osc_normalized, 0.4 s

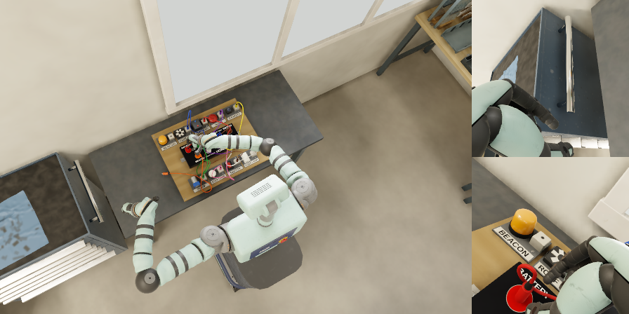R 594 96 907, -6 29 -96, 98 20 0, 15, tips 12 20 105, 13 59 105, 5 36 62. L 359 502 1059, -16 20 -97, -77 -64 0, 10, tips 13 -23 104, 13 -56 105, 5 -36 62. Base. Camera -69 322 2694, 26 -22 -94, -47 -88 7

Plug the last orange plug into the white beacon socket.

[0.011, -0.053, 0.302, 0.000, 0.000, 0.000, 0.62, 0.000, 0.000, 0.000, 0.000, 0.000, 0.000, 0.000, 0.000, 0.000, 0.000, 0.000, 0.000, 0.000, 0.000, 0.000, 0.76, 0.000, 0.000, 0.000, 0.000, 0.000, 0.000, 0.000, 0.000, 0.000, 0.000, 0.000, 0.000]
